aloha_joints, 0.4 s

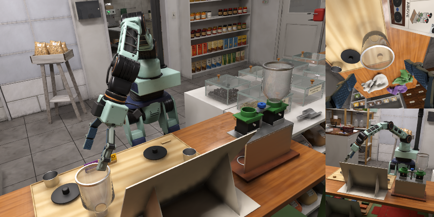R joints 34 58 4 52 -35 57 -107, 591 -497 223, 0 -50 -86, 100 1 0, 125. Torso joints 438. Base. Camera 1256 -618 647, -80 45 -41, 52 85 -8
[0.599, 1.017, 0.076, 0.905, -0.608, 1.003, -1.872, 0.90, 0.438, 0.000, 0.000, 0.000]

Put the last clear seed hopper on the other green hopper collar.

[0.609, 1.068, 0.067, 0.880, -0.611, 0.971, -1.860, 0.90, 0.438, 0.000, 0.000, 0.000]
